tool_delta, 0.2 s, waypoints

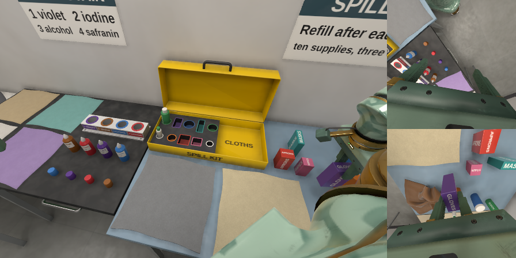R 406 406 243, 20 98 -1, 3 0 100, 29. L -418 250 171, 0 100 0, -85 0 -52, 110. Base. Head -31 46. Camera 569, 0 72 70, 100 0 0

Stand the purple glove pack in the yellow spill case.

R515530484497500484494 L500500500 B500500500
